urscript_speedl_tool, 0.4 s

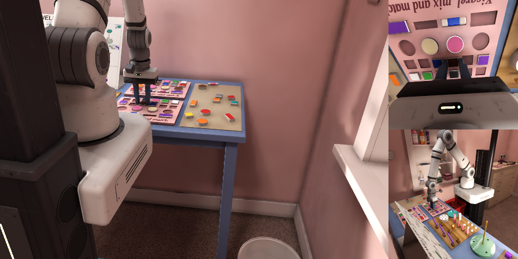R -176 425 1012, 0 100 -1, -99 0 13, 27. Base. Camera 1229, 1 47 88, 100 -2 0

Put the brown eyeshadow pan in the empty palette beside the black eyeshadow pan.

speedl(in_tool([-0.020, -0.051, -0.065, -0.01, -0.01, -0.05]), a=5)
rq_move(193)
set_base([0.000, 0.000, 0.000])
